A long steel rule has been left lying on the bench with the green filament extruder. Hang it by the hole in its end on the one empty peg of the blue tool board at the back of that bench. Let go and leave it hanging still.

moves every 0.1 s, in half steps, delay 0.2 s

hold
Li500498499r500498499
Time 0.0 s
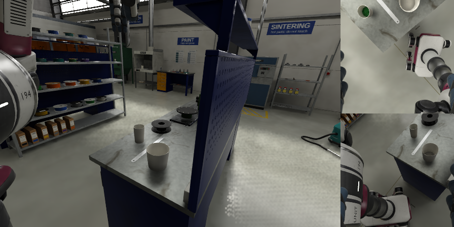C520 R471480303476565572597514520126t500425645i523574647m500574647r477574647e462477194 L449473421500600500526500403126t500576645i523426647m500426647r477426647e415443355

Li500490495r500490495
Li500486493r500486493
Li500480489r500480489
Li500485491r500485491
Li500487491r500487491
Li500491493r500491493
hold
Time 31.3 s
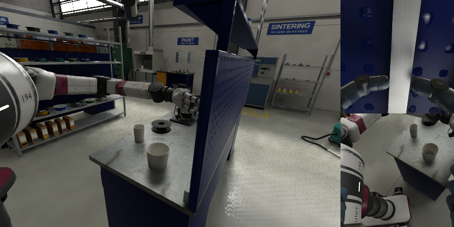C520 R471480303476565572597514520126t500425645i523574647m500574647r477574647e462478194 L539539388586503450550500586026t500526630i523412641m500482631r477411640e414538445

Li500492494r500495495
Li500493494m500499500r500495496
Li500496497
Lt500499500i500497497
L496500501t500501500m500499500r500499499
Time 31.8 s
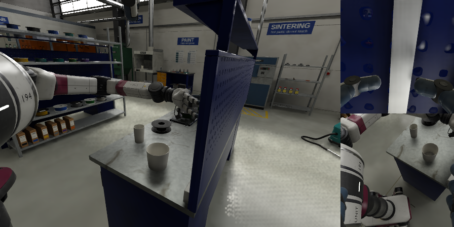C520 R471480303476565572597514520126t500425645i523574647m500574647r477574647e462478194 L539539388586503450550500586038t500529629i523400631m500473630r477400631e414538445

L489500505i500498498
L477500515
L459500526i500497498
L442500532t500506503i500496496m500492505
L429500542t500509509i500498498m500486512
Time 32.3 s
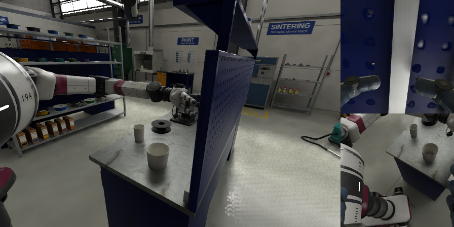C520 R471480303476565572597514520126t500425645i523574647m500574647r477574647e462478194 L535539390586503450550500587039t500529629i523400632m500473631r477398629e411538446

L419500547t500506504m500493504
L418500547t500508508m500490510
L430500540t500507508m500495507
L450500528t500514510m500487507
L473500516t500521506m500483503
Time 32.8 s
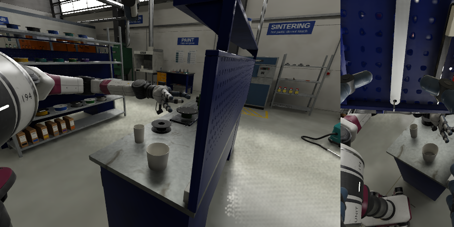C520 R471480303476565572597514520126t500425645i523574647m500574647r477574647e462478194 L516539401587503450550500587062t500539637i523398629m500459642r477398629e390540450

L489500507t500526503m500477501
Lt500524501m500477500
Lm500485499
hold
Lt500504499
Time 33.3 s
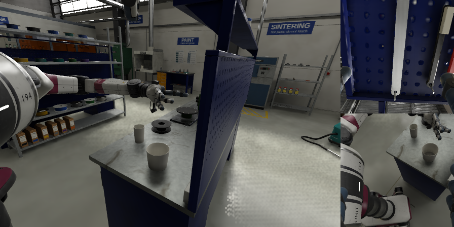C520 R471480303476565572597514520126t500425645i523574647m500574647r477574647e462478194 L510539404586503450550500586123t500570646i523398629m500429647r477398629e382540450

hold
hold
hold
hold
hold
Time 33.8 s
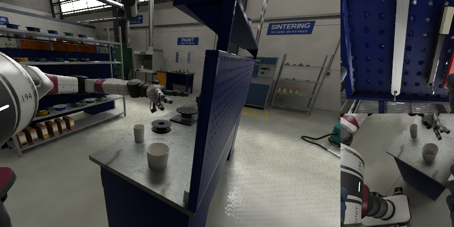C520 R471480303476565572597514520126t500425645i523574647m500574647r477574647e462478194 L510539404586503450550500586126t500575645i523398629m500427647r477398629e382540450

hold
hold
hold
hold
hold
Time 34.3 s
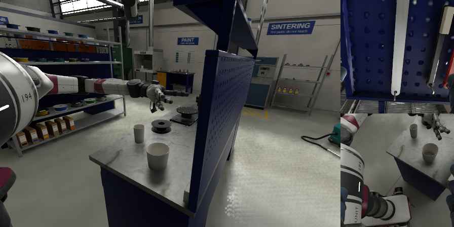C520 R471480303476565572597514520126t500425645i523574647m500574647r477574647e462478194 L510539404586503450550500586126t500576645i523398629m500427647r477398629e382540450

done
